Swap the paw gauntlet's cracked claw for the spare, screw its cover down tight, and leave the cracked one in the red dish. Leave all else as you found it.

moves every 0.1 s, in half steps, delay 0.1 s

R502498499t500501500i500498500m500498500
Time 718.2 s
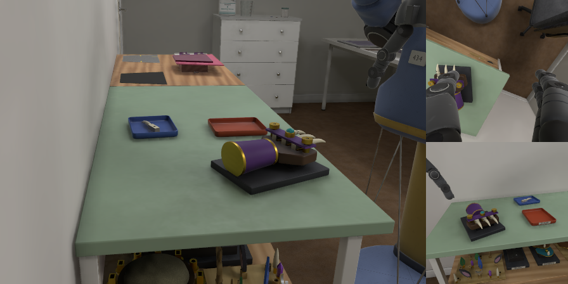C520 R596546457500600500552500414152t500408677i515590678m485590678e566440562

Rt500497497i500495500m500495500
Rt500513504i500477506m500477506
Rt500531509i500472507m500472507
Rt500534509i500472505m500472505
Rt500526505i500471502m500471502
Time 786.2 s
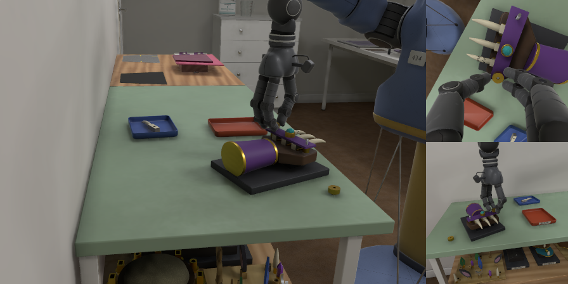C520 R538578502500600500429500429021t500477676i515521678m485521678e525470608

R503498501500466500500t500504500i500496500m500495500
R502498499500438500500t500504500i500499500m500500499e506488500
R502498499500414500500t500500501m500499499
R503498501500402500500t500503499i500497499m500497499e510480498
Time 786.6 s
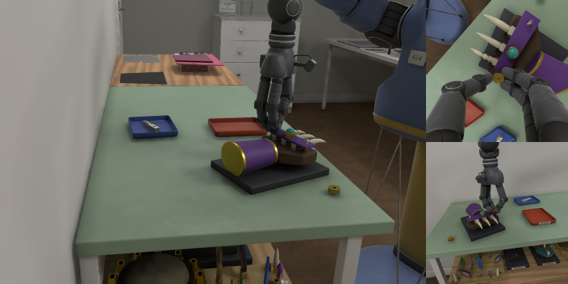C520 R538578502500600500457500410016t500480677i515519678m485518678e526466608

R500498500500400500500t500507497i500494498m500493498
R500496500500400500500t500509496i500492497m500492497e512478497
R502498499500402500500
R502496499500402500500t500509497m500492498e513478495
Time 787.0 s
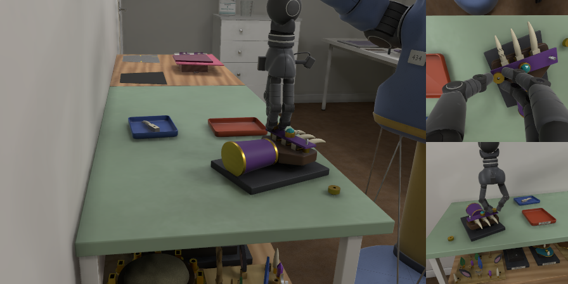C520 R537578502500600500529500404014t500481676i515518678m485517678e529461607

R502496499500402500500i500493498
R502496499500400500500e515478494
R501496497500400500500
R502496499500402500500e518476491
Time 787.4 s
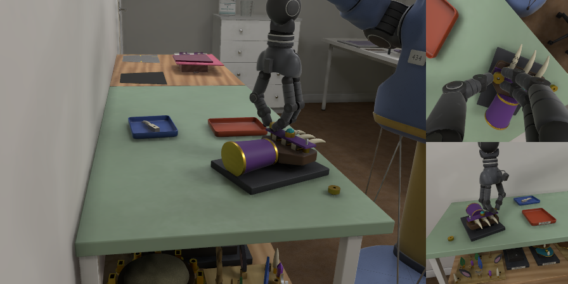C520 R537578502500600500586500449014t500481676i515518678m485517678e532456606

R504496498500402500500
R504496498500402500500e520476490
R504498498500400500500
R504496498500400500500e521474487
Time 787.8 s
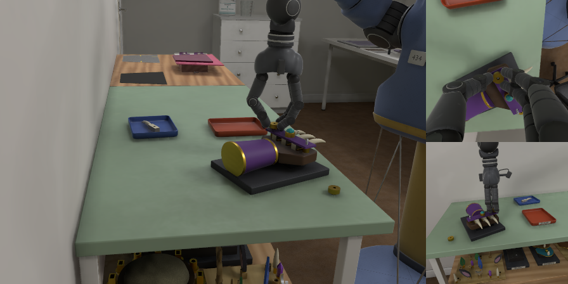C520 R537578502500600500598500519013t500481677i515517678m485517678e537450604

R504498498500400500500
R504496498500398500500e523474487
R504496498500398500500
R504498498500398500500e526474485
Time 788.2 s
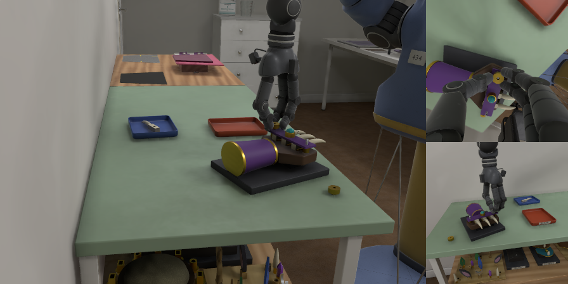C520 R537578501500600500559500581013t500481677i515517678m485517678e542444602

R506496500500396500500
R506496500500396500500
R504498500500396500500e528474484
R504496500500396500500
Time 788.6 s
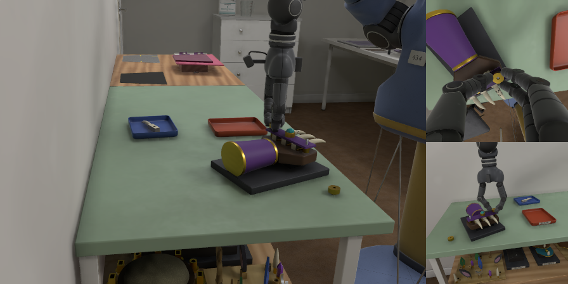C520 R538578501500600500487500599013t500481677i515517678m485516678e549437599

R504496500500398500500
R504498500500398500500e530474484
R505496502500396500500
R505496502500396500500
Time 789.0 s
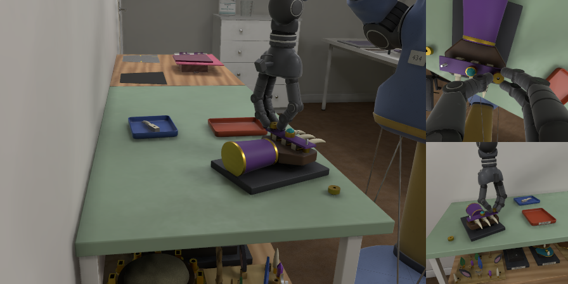C520 R538578501500600500422500562013t500481677i515517678m485516678e556431596

R503496503499396498500e534476482
R503496503499396498500
R503496503500402500500
R503498501500436500500
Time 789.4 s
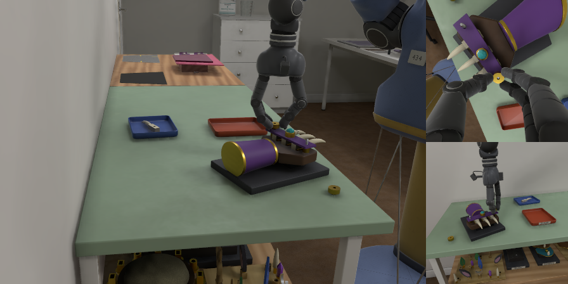C520 R539578502500600500400500490013t500481676i515517678m485517678e564425592

R504498500500474500500
hold
Rt500508496i500495498
Rt500507497m500494498
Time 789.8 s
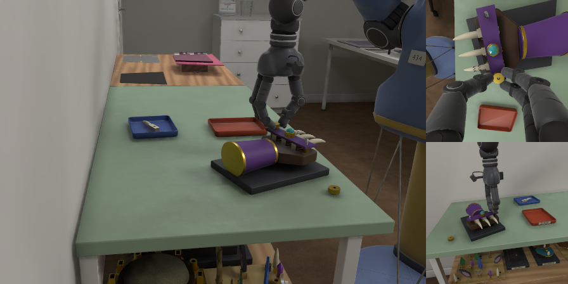C520 R539578502500600500404500471013t500482676i515518678m485517678e565424591

R504498498500512500500t500503499i500498499m500498499e479516506
R502498499500526500500t500499500i500501500m500501500e456532518
R503498497500556500500t500498500i500502500m500501500e413566540
R503498497500588500500t500496500i500503500m500503500e380600551
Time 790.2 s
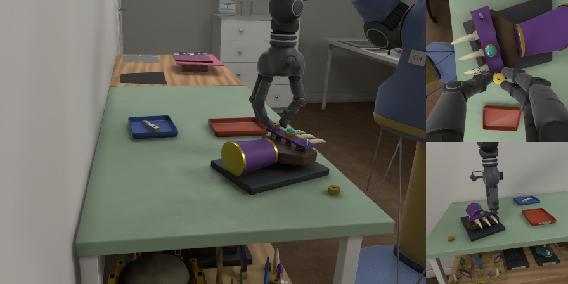C520 R539578502500600500400500491017t500480676i515519678m485519679e556431596

R501498497500602500500t500496500i500504500m500503500e399594539
R501498497500604500500i500503500
R505496496503600501500i500501500m500503500
R503496497503600501500m500501499
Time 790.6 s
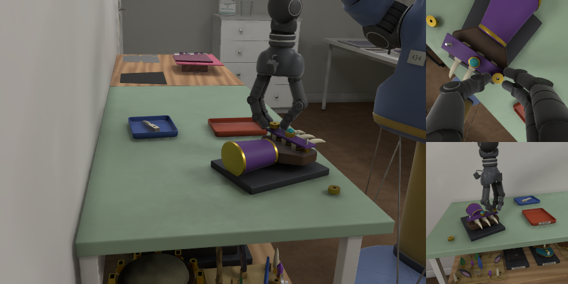C520 R538578501500600500421500561024t500477676i515523678m485522679e541445603

R501498497501600502500
R499500498500600500500e474534506
R497498499500600500500
R499498498501600502500
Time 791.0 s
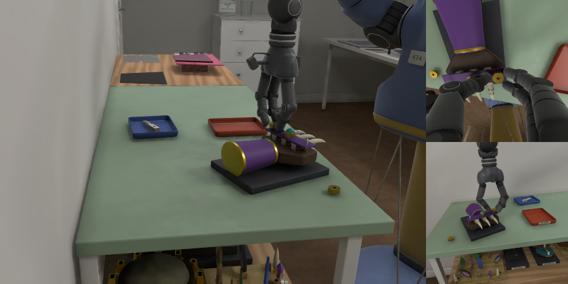C520 R538578501501600500483500599024t500476676i515522678m485523678e536451604

R502498499501600502500e480530504
R502498499501596502500
R502498499500590500500e484522504
R501498502500590500500e492512501
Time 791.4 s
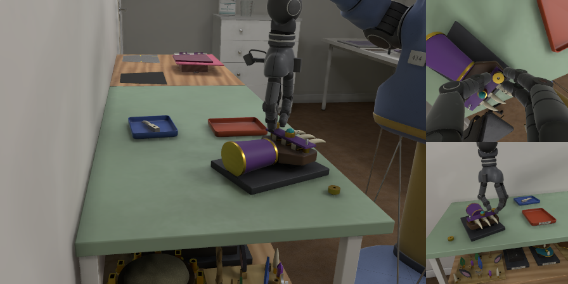C520 R537578501500600500552500586024t500476676i515522678m485523678e532457605

R501498502501596502500
R503498501501598502500e484524504
R501498502500600500500
R501496502500600500500
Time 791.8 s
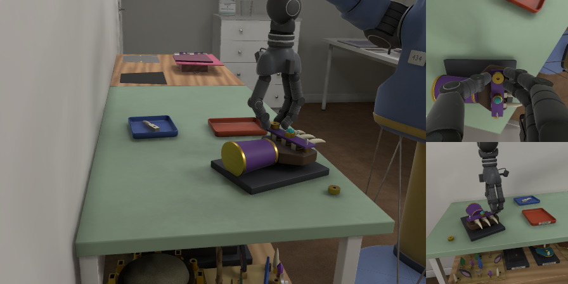C520 R537578501500600500595500530024t500476676i515522678m485523678e530460606

R501498502500600500500e484528502
R503498501501600502500
R504496500501600502500
R505498502500600500500e486528502
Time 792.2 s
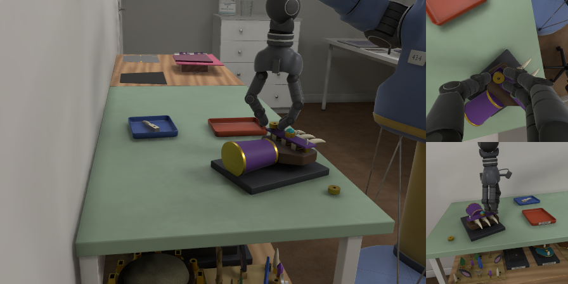C520 R537578502500600500590500457024t500476676i515522678m485523678e526466607

R504498500500598500500
R504498500500598500500
R504498500500596500500e489524500
R503498501501594502500
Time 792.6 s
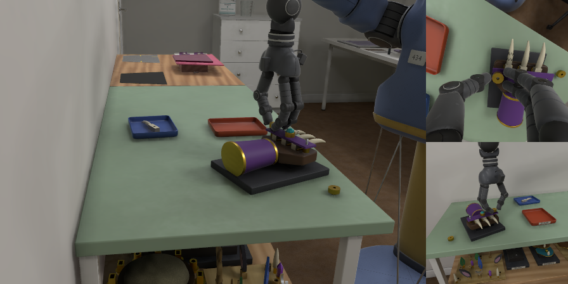C520 R537578502500600500540500408024t500476676i515522678m485523678e524471608

R506498500501594502500e491520499
R506498500500592500500e502496499
R504498500500590500500e506486500
R504498498500590500500
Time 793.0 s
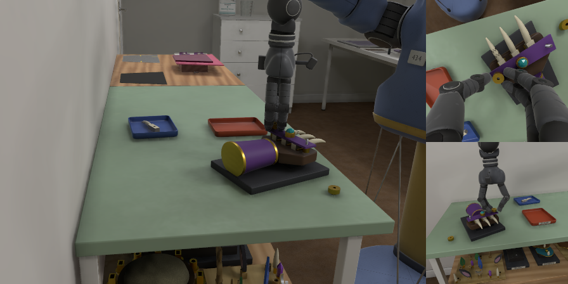C520 R538578502500600500472500404024t500476676i515522678m485523678e524470608

R504500498500592500500e491520499
R504500498500580500500
R504496498501544502500
hold
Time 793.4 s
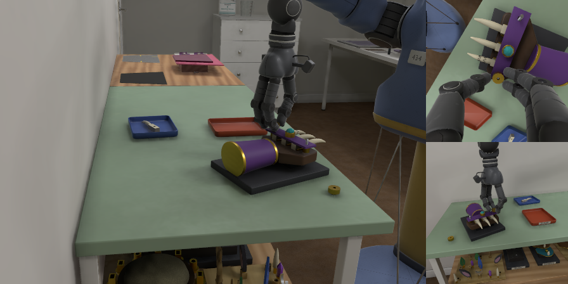C520 R538578502500600500427500431024t500476676i515522678m485523678e523473607

R504496498
hold
Rt500504500i500495500m500495500
R502498499500498500500e503492503
R503498501500490500500t500504500e508482503
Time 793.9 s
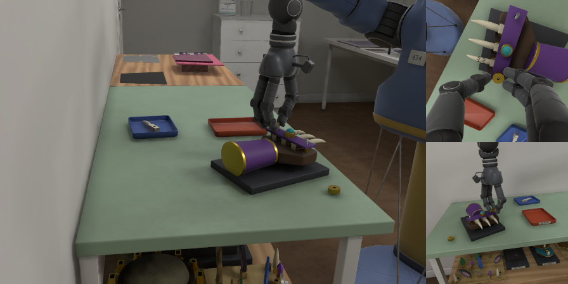C520 R538578502500600500427500432020t500478676i515521678m485521678e523472607

R503496501500478500500t500499500i500495500m500495500e506486504
R503498501500458500500t500499500i500499500m500495500
R501498502500430500500t500503499i500498499m500498499
R501498502500410500500t500507498i500496498m500497498e507482501
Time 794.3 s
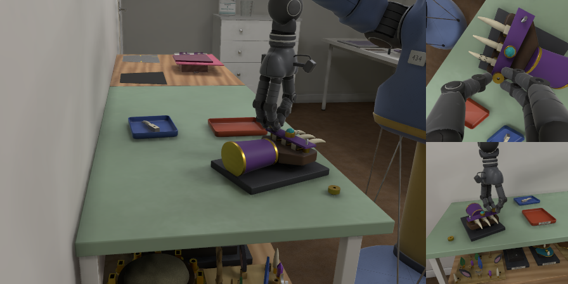C520 R538578502500600500445500416017t500478677i515519679m485516678e525469608

R503498501500402500500t500509497i500493497m500496498
R502496499500400500500t500509497i500491497m500494498e512480497
R502496499500400500500
R502496499500400500500e514478497
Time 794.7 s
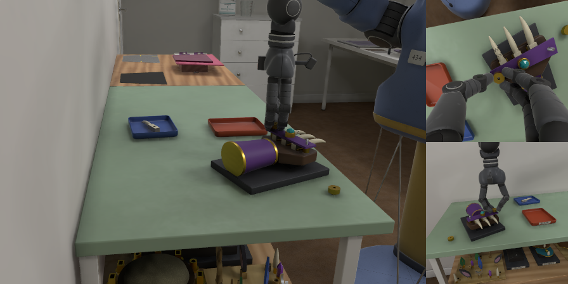C520 R537578502500600500514500401013t500481676i515519678m485516677e527464608

R504496498502402499500
R504496498502400499500e514476492
R504496498500400500500
R504496500500400500500e514478497
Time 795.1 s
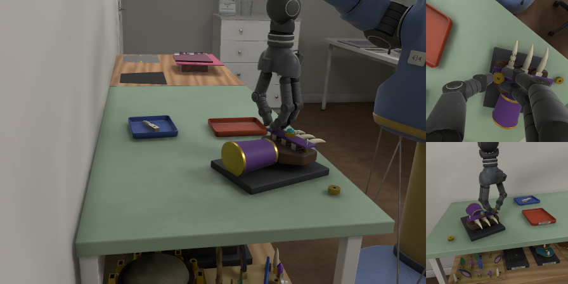C520 R537578502500600500577500436013t500481676i515518678m485516677e531459606

R504496498500402500500
R504496498502400499500e518476491
R504496500502400499500
R504496500500400500500e519472492
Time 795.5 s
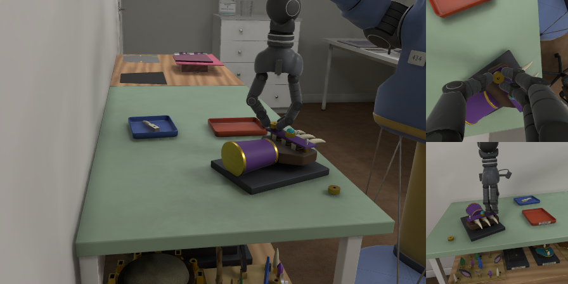C520 R537578501500600500600500505013t500481676i515518678m485516677e535453605

R504496500500402500500
R504496500500400500500e521474489
R504498500500400500500
R503496501500398500500e524474490
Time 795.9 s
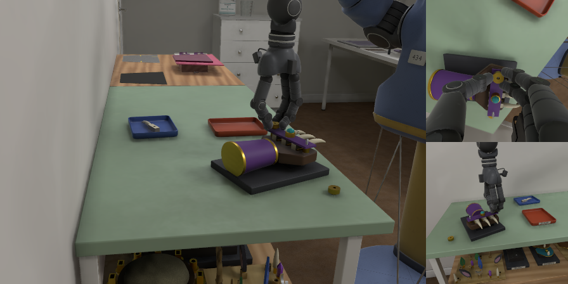C520 R538578501500600500571500570013t500481676i515518678m485515677e539447603

R503496501500398500500
R504496500500398500500e524472486
R504498500500396500500
R504496500500396500500e528472484
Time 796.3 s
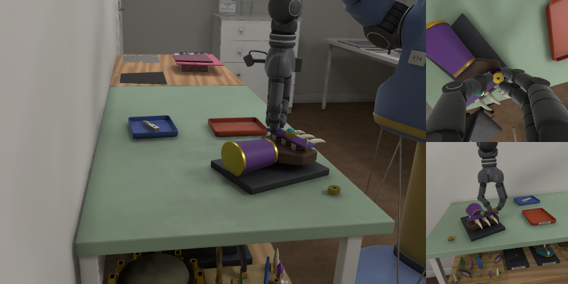C520 R538578501500600500503500600013t500481676i515518678m485515677e545440601

R503496501500394500500
R503496501500396500500
R503496501500398500500e532474483
R503498501500398500500
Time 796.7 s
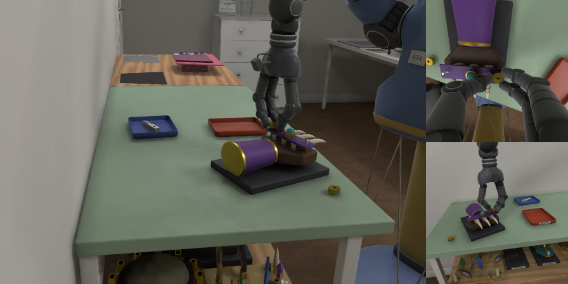C520 R538578501500600500432500574013t500481676i515517678m485515677e552434598

R503496501500396500500
R503496501500396500500e535476479
R503496501500396500500
R504496500500404500500
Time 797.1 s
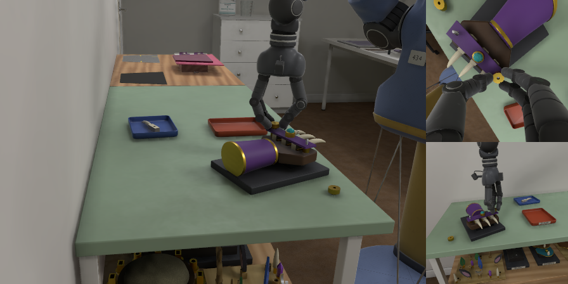C520 R538578502500600500400500506013t500481676i515518678m485515677e560428594

R504496500500444500500
R504496498500480500500
hold
hold
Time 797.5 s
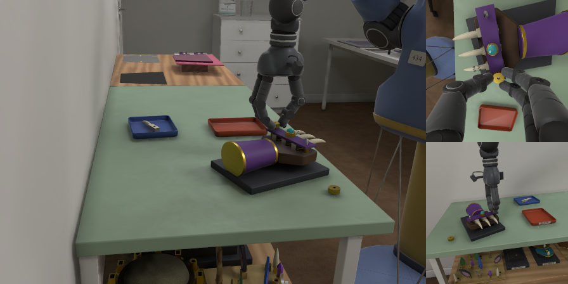C520 R538578502500600500404500470013t500481676i515518678m485516678e563426593

R504498498500514500500t500506498i500495499m500497499e480514504
R504498498500530500500t500502500i500498500m500499500
R503498497500560500500t500499500i500501500m500501500
R503496497500590500500t500498500i500502500m500502500
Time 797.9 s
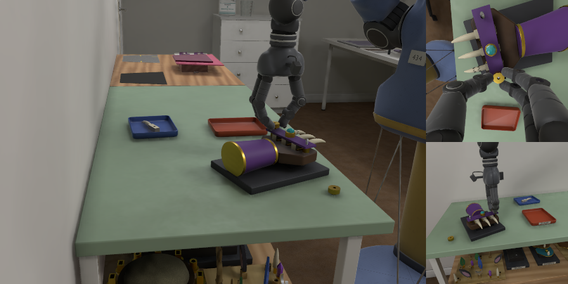C520 R539578502500600500401500485014t500481677i515519679m485516678e559428595

R500498496500604500500t500496500i500503500m500503500
R501498497500604500500i500503500m500503500
R501498497501604502500e465534510
R501498497501604502500m500501499
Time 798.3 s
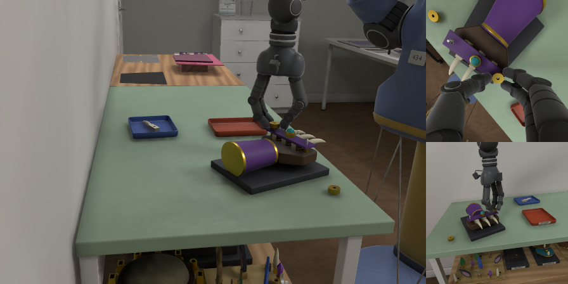C520 R538578501500600500417501557021t500477677i515522679m485520678e550435599

R503498497501602502500m500502500
R502498499500600500500e469532508
R500498500500600500500t500499500
R500498500500600500500
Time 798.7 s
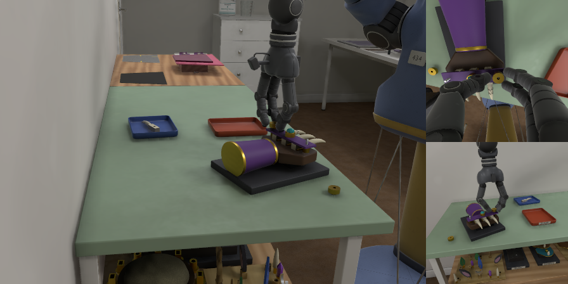C520 R538578501500600500479500598023t500477677i515522679m485521678e544442601

R500498500501600502500m500501500e472532505
R500498500501600502500
R502498499500602500500e476530505
R500498500500600500500
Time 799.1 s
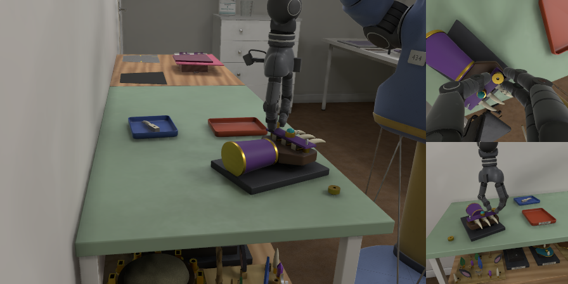C520 R537578501500600500551500586024t500476677i515522679m485522678e538448604

R500496500501600502500
R503498501501600502500
R503500503500598500500e478532505
R501498502500600500500
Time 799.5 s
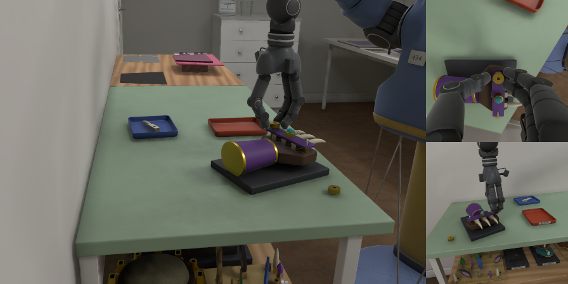C520 R537578502500600500596500529024t500476677i515522679m485522678e534454606

R503496501500600500500e482528503
R503498503500602500500
R504498500500602500500
R503500503502600499500e483528500
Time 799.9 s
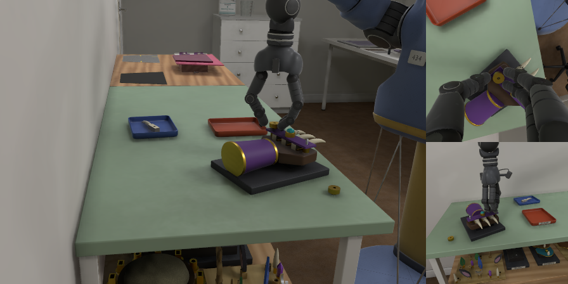C520 R537578502500600500590500456024t500476677i515522679m485522678e529460607

R504498500503600501500
R506496500501600502500
R504498500501600502500e484528504
R504498500500596500500
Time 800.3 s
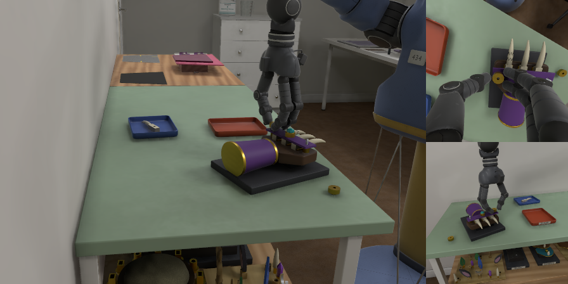C520 R537578502500600500537500407024t500476677i515522679m485523678e527465608

R504498500500596500500e487526501
R506498498500596500500
R506500498501596502500e488524498
R506500498501596502500
